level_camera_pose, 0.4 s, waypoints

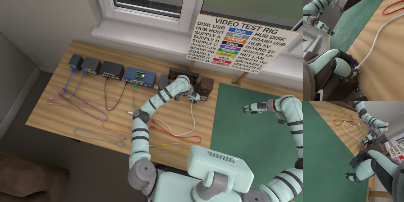R 545 940 315, 1 100 6, -97 0 25, 24, tips 13 22 104, 20 58 105, 6 57 105. L 245 999 408, 4 100 8, -94 1 33, 5, tips 13 -30 105, 21 -46 105, 5 -48 106. Base. Camera 1792, -1 93 38, 100 1 0
R636735329501600506403500525024t500500500i500500500m500500500 L561750352504600508406501533005t500500500i500500500m500500500 B500500500

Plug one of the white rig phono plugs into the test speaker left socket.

Rm500501500 L561749355503600508405501532000t502479492i497510496m499510495
